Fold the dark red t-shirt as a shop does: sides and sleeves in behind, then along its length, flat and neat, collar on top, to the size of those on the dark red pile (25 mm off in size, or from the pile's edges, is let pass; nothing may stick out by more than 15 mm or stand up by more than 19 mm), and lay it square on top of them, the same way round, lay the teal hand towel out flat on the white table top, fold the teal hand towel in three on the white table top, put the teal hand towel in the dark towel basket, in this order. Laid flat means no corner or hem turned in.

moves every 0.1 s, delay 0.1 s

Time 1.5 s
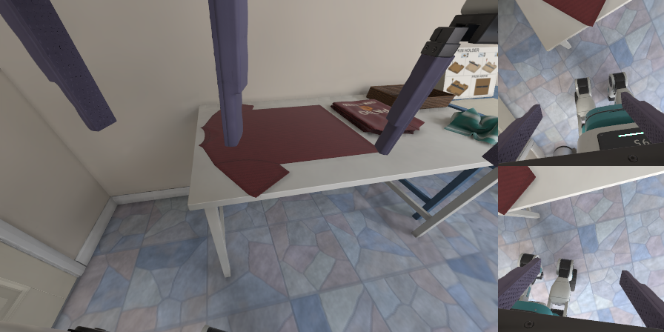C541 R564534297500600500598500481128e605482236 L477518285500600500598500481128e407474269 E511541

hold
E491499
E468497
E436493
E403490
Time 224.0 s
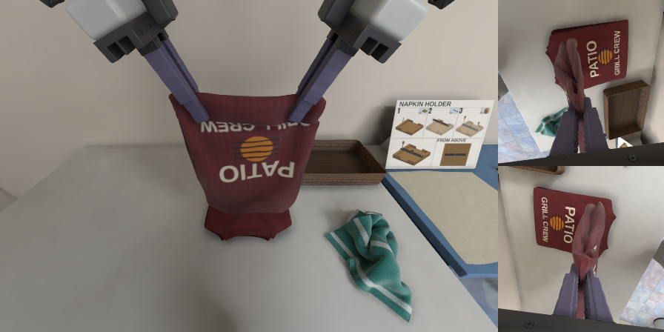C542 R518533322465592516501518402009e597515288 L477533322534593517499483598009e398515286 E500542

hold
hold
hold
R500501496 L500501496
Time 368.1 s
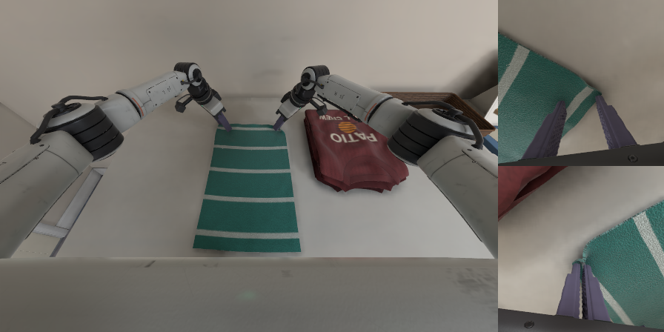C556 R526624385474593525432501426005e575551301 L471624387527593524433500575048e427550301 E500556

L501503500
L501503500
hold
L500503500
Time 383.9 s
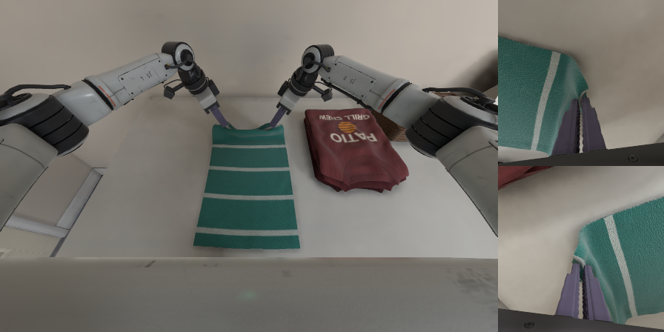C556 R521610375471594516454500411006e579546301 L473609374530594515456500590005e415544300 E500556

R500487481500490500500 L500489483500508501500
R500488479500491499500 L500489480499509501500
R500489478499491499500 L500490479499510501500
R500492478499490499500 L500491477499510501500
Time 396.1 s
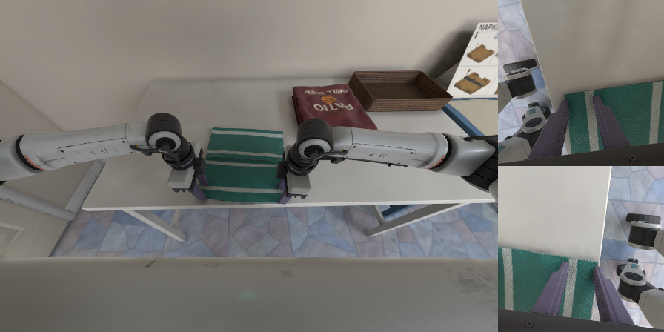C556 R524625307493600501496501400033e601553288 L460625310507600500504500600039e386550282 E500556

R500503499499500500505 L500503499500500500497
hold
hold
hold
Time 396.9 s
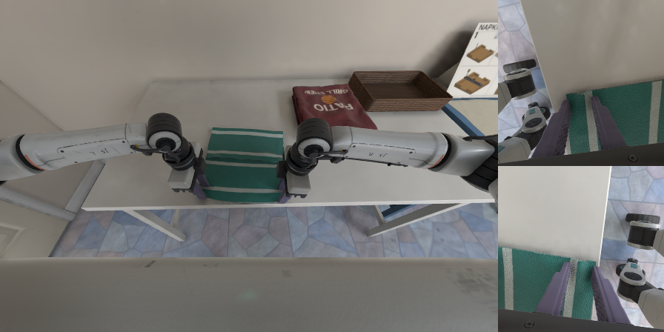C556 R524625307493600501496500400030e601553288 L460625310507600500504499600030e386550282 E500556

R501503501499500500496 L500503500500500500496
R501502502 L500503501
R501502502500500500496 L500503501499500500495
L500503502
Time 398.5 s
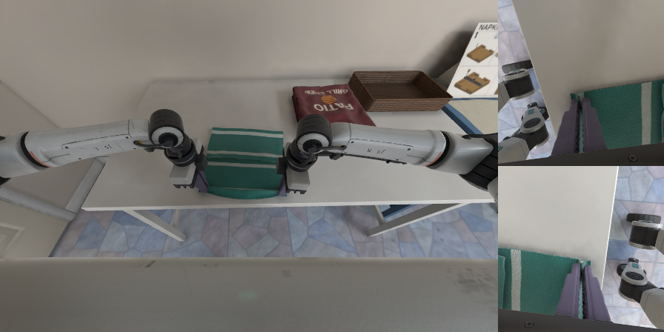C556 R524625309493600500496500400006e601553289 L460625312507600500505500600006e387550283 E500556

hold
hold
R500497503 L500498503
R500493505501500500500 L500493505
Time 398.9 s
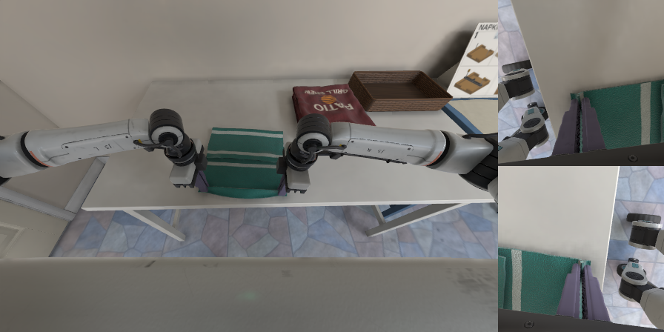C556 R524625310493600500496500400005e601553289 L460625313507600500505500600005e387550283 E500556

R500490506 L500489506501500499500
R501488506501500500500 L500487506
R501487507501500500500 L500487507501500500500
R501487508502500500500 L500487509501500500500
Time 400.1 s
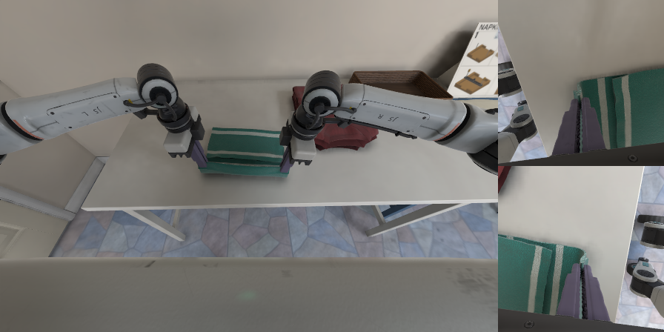C556 R525609323492600506496505400005e600545291 L461608327508600505504495600005e389543286 E500556

R501492519 L501492521502500500500
R501493520502500501500 L501493522
R501495521 L501495522502500499500
R501497521502500500500 L501496523503500499500
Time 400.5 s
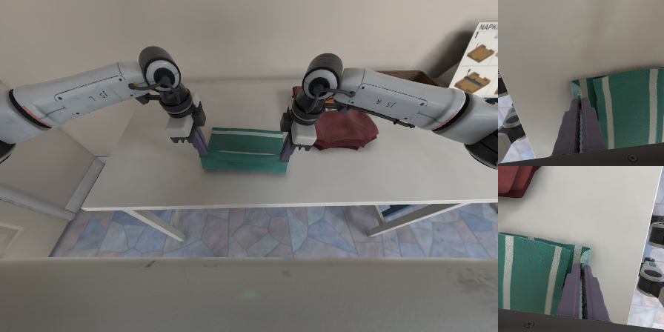C556 R525605332491599508496507400005e598543293 L461604336509599506505493600005e393541289 E500556

R501498521503500500500 L501498523
R501500522503500500500 L501500523502500500500
R502502521502500500500 L501502522502500500500
R501503520502500500500 L500504521502500500500
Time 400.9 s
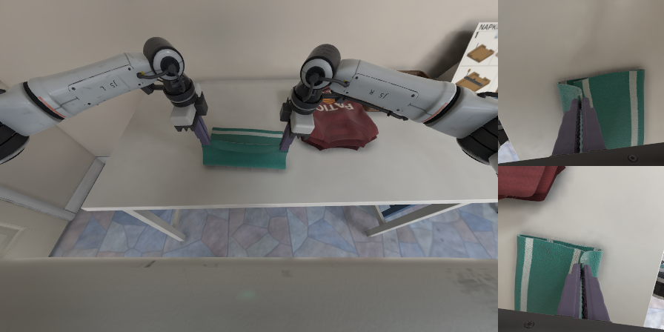C556 R526605342492599510496510401005e595542294 L462604346509599509505490599005e397541292 E500556

R501504520502500500500 L500505521502500500500
R501506519502500500500 L501507520503500499500
R501508518502500500500 L501508519
R501509517502500500500 L500509518502500500500
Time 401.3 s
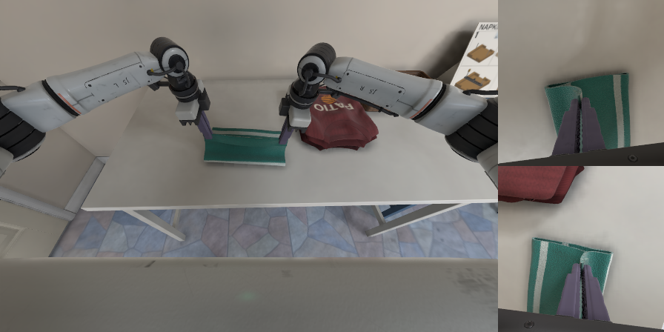C556 R526607350491599512496512401005e592543296 L462606355510599512505488599005e401542294 E500556

R501510515502500500500 L501510516502500500500
R501510514502500501500 L500511514
R501510513502500501500 L501511513502500500500
R501510511502500500500 L501511512502500500500
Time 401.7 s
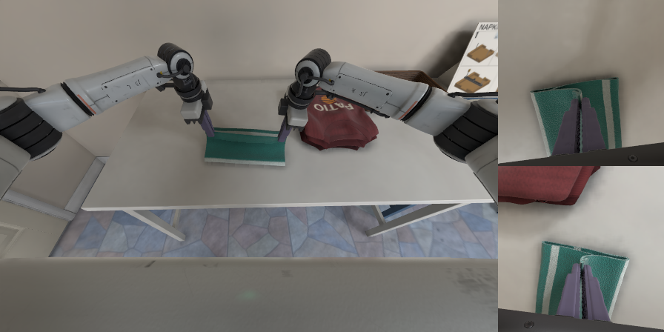C556 R526611357491599514496514401005e589545297 L462611362510599513505486599005e406543296 E500556

R501511510502500500500 L500511511502500499500
R500510509502500500500 L499510510502500499500
R500510507 L500510508
R501510506501500500500 L500511506502500500500
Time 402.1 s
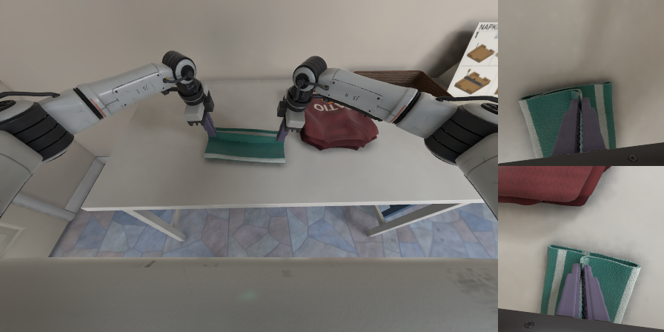C556 R526616361490598516496516401005e587547298 L462616367511598515504484599005e408546297 E500556

R501509505502500500500 L500510505
R500508504 L500508505
R500505502 L500505503
hold
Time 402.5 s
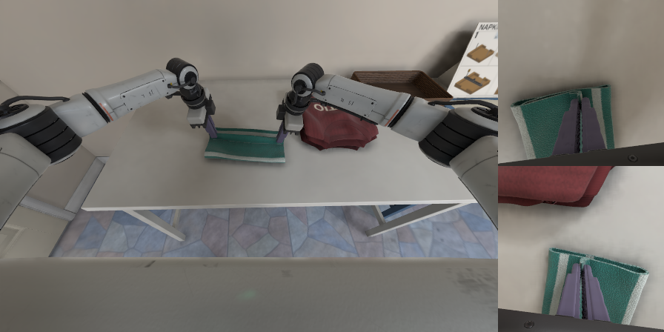C556 R527620363490598518496518402005e586548298 L462620369511598516504483598005e410548297 E500556

hold
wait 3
L500500501
L500500502
hold
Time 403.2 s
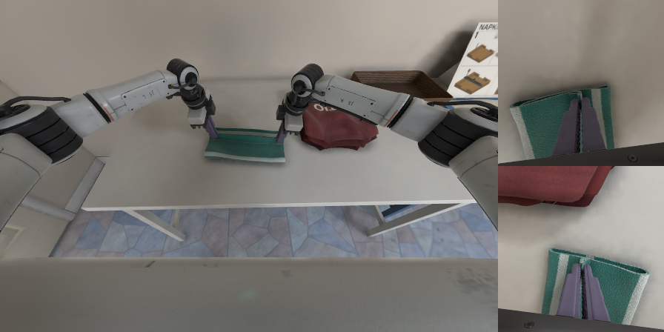C556 R527620363490598518496518402005e586549298 L462620369511598517504483598005e410548297 E500556

hold
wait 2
R500502501 L500502501
R500503501 L500503501
R500503501 L500503501
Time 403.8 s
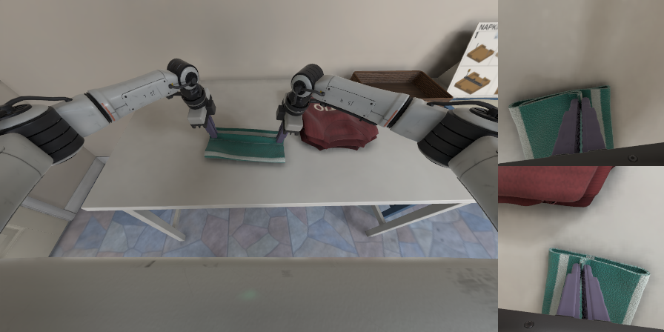C556 R527620363490598518496518402005e586549298 L462620370511598517504483598005e411548298 E500556

R501502502500500500510 L500502501500500500510
L500502501
R500501501500500500518 L499501502500500500518
R500501502 L499501503
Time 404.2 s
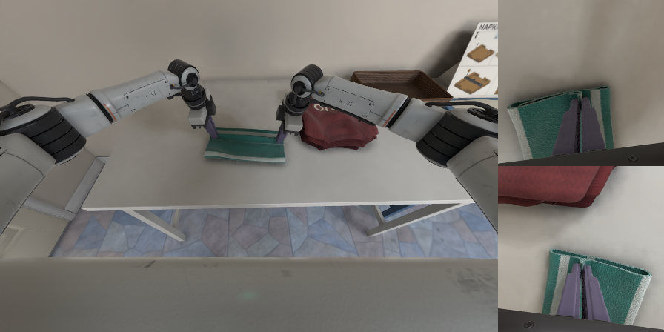C556 R527621364490598518496517402005e585549298 L462621370512598516505483598005e412548298 E500556

R500500504500500500524 L500500504501499500519
R500499505501500500500 L501500504
R500499506502500500500 L501500506502500500500
R500500508502500500500 L500500508
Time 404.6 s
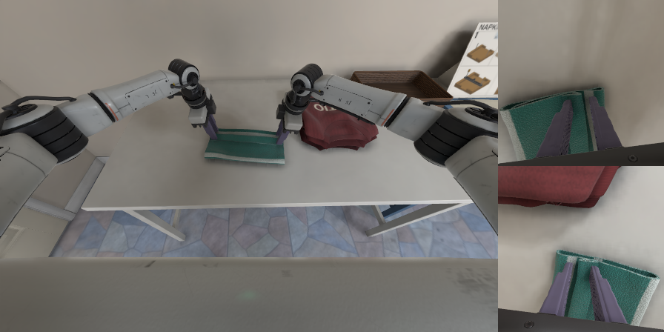C556 R527621366490598518496518402029e584549298 L462621372511598517504482598028e412548298 E500556

R500500509502500500500 L500500508502500500500
R501500509502500500500 L501499509502500500500
R501500509502500500500 L501500510502500500500
R501500510 L501500510502500500500
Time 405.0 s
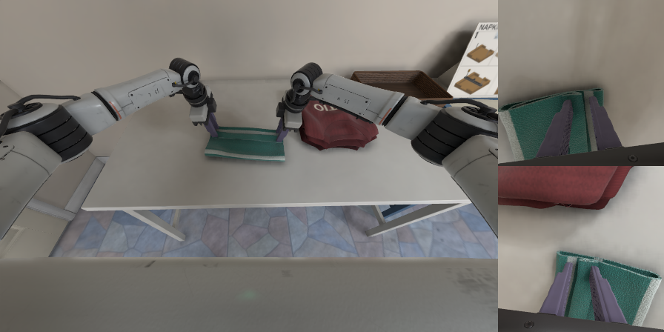C556 R527620369490597521496521402029e583549299 L463620376511597520504479598028e414548299 E500556

R501500510502500500500 L500500510502500500500
R500500510 L500500510
R500500509502500500500 L500500509502500500500
R500500508 L500500508
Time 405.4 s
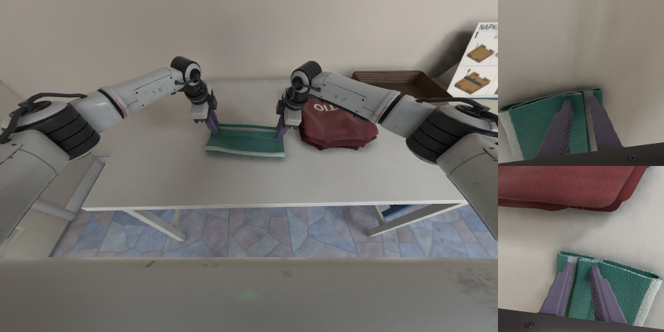C556 R527620373490597523496523403029e581549299 L463620380512597522504477597028e417548300 E500556

R500500507502500499500 L501500507502500500503
R500500505 L501500506502500500500
R500500503502500500500 L500500504
L500500502501500500500
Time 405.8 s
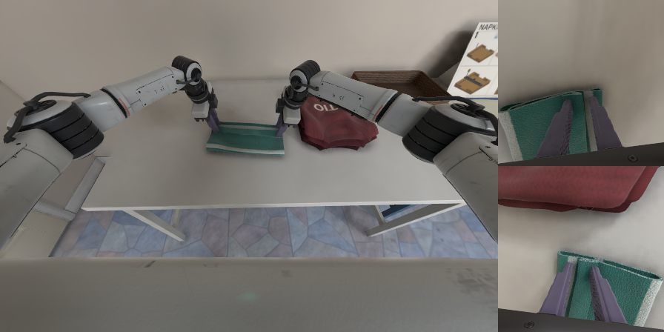C556 R527620376491596525496525403029e580548300 L463620382512596525504475597030e419548300 E500556

L500500500
hold
hold
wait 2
R501497500499500500505 L500497500500500500503
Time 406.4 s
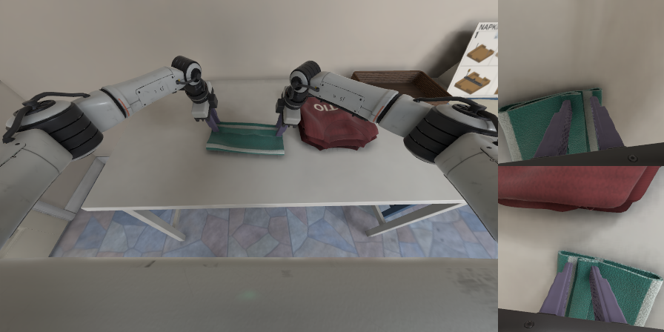C556 R527620376491596526496526404029e580548300 L463620383512596525504474597031e419548300 E500556

R501493500499500500508 L500493500499500500506
R500488500 L500488500
R500484499499500500511 L500485499499500500509
R499483499 L500483499
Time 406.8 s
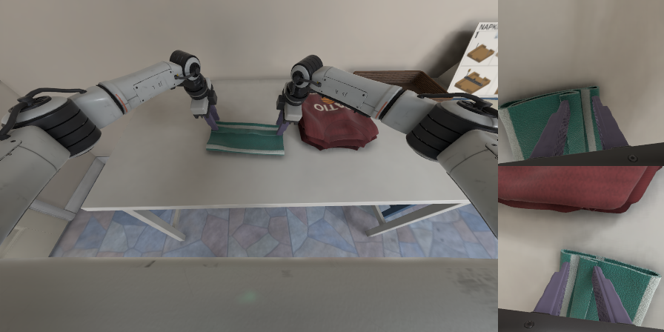C556 R527616376491596525496525403040e580547300 L463616382512596524504475597040e419546300 E500556

R499484499499500500506 L500483499499500500506
R500484497498500500500 L500485497498500500500
R500486494497500500505 L500487494498500500505
R499487491497500500500 L500487491497500500500
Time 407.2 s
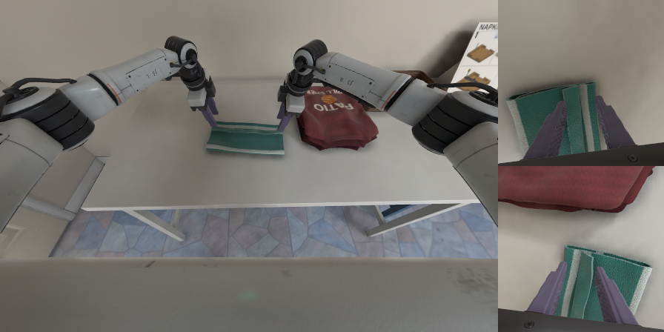C556 R527609375491597523496523403051e580543301 L463609381512597522504477597051e418543301 E500556

R499487489497500500506 L499487488497500500505
R500487487497500500500 L499487487497500501500
R500488486497500500500 L499488487497500501500
R500493491 L500493491
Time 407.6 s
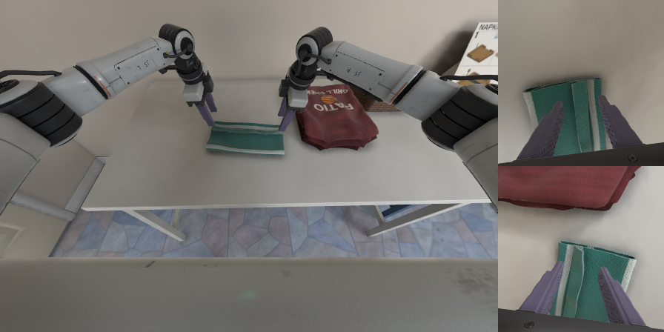C556 R527603370491598519496518402057e582541300 L463603376511598518504481598056e415540300 E500556

hold
hold
L500500500
R499501500500500500486 L501501499499500499486
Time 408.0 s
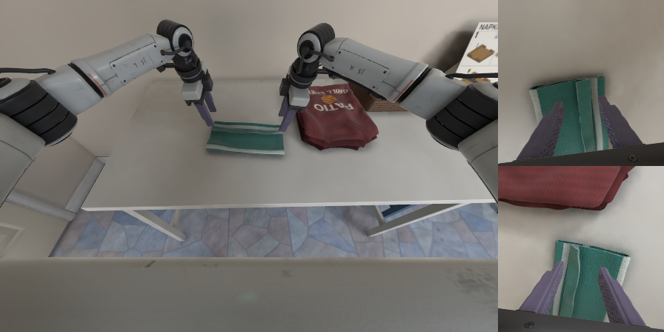C556 R527602368491598518496517402057e583540300 L462602375511598517504482598056e414539300 E500556

R494507499499500501500 L505507498499501499500
R489513499499499501472 L509513496499501499472
R488515500499499501500 L510516495498501499500
R489515500498499501460 L509515495498501499486
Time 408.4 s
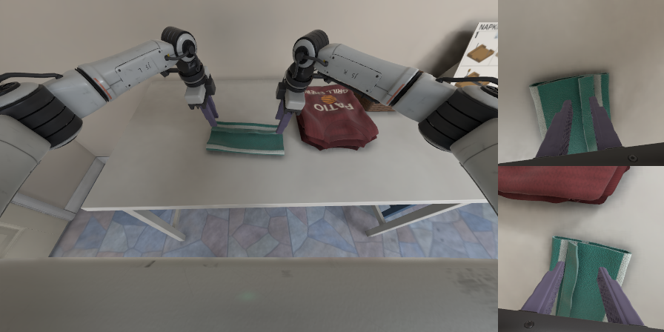C556 R524606368489598516497516401043e582541300 L465606373512598515505484599028e415541300 E500556

R491515499498498501500 L509514496498501499500
R492514499499498501486 L507514496498502499486
R495513499499499502500 L505513497
R497512499498499502500 L503512498499501499500
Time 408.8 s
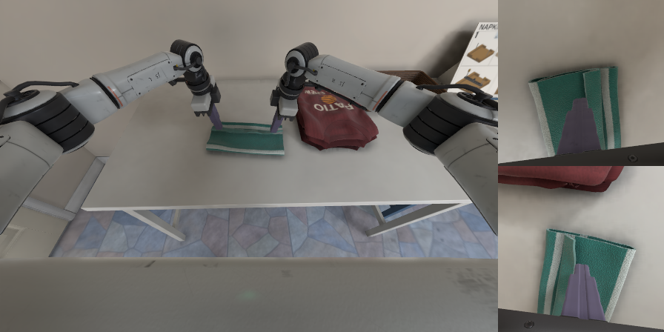C556 R520612368487598514499514401000e578544301 L468612371514598512507487599000e417544300 E500556

R498512500 L502512499
R499512501 L501512500
R500511500 L500511501
R500510501 L500510501
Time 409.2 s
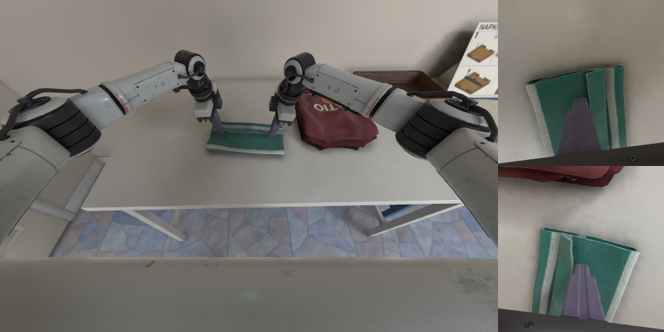C556 R519618367486598512499512401000e576547301 L469618371515598511507488599000e419546300 E500556

R500509501 L500509501
R500508501 L499508501
R500507501 L500507501
R500506501 L500506501
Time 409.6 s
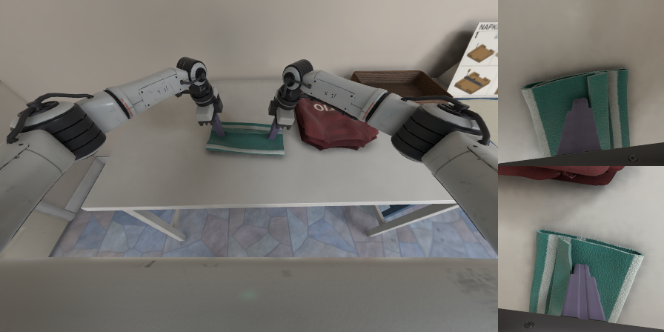C556 R519621368486598512499512401000e575549301 L469622372515598511507487599000e420548300 E500556

R500504501 L500504501
R500503500 L500503501
hold
R500502500500500500513 L500502500500500500513
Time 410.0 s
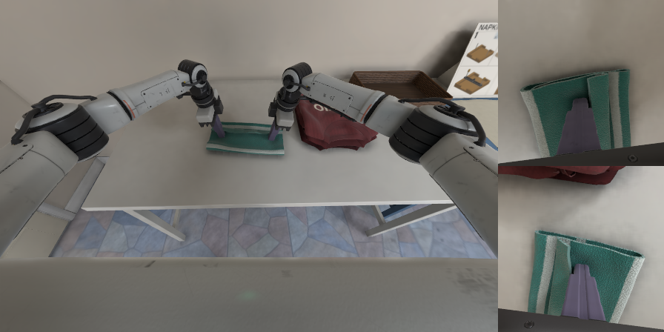C556 R519623368486598512499512401000e575550301 L469623372515598511507487599000e420549300 E500556

hold
R500501501 L500502501
hold
hold
R500502499
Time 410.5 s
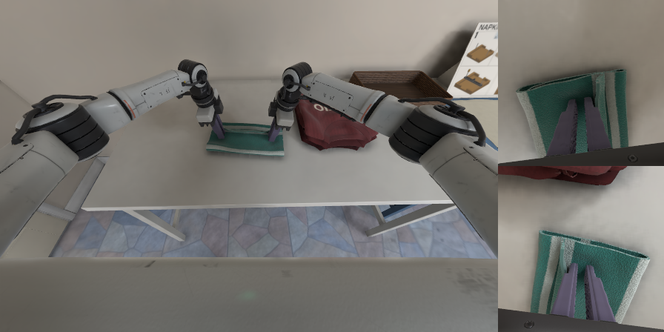C556 R519623369486598512499512401013e574550301 L469623372515598512507487599013e421549300 E500556

R500502500500500500506 L500502500499500500506
R500502502 L500502502
R500502504500500500507 L500502504500500500507
R500501505 L500501505
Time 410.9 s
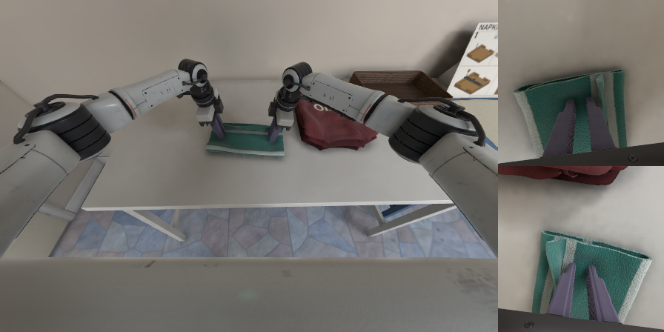C556 R519623369486598512499512401019e574550301 L469623373515598511507488599019e422549301 E500556

R500501505500500500506 L500502505500500500506
R501501505 L501502505
R501502504500500499506 L501501504500500500506
R500502504 L500501504
